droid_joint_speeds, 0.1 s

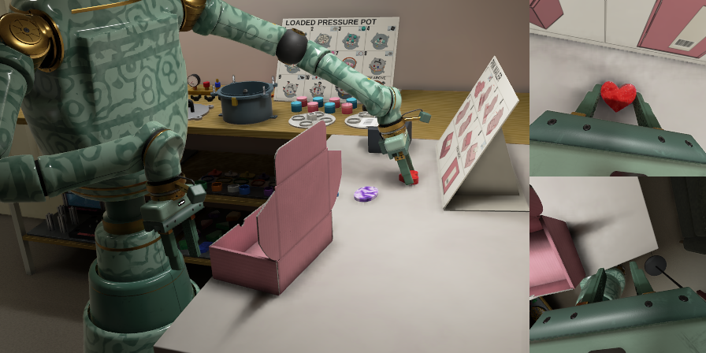R joints 44 51 -58 116 86 -108 88, 414 -244 899, 14 0 -99, 3 -100 1, 42. L joints 52 50 -68 58 80 -57 45, 543 487 796, 30 9 -95, 32 -95 1, 56. Torso joints 382. Base. Camera 1154 -1006 1480, -54 75 -38, 83 55 -8

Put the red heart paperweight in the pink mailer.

[0.00, 0.00, 0.00, -0.01, 0.00, 0.00, 0.00, 0.61, 0.01, -0.02, 0.00, 0.00, -0.01, -0.01, 0.02, 0.58, 0.000, 0.000, 0.000, 0.00]
